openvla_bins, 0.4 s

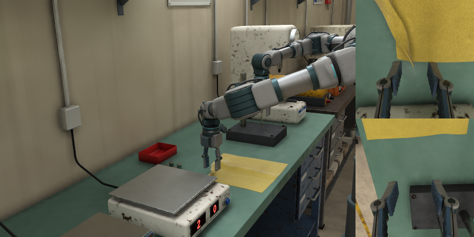R 363 -29 1606, 5 96 27, -84 -11 53, 50. L 132 180 1422, 5 96 27, 79 13 -60, 39. Base. Camera 622, -4 -96 -27

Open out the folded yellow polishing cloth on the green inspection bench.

128 128 128 128 128 128 134 128 147 135 127 128 129 70 128 128 128
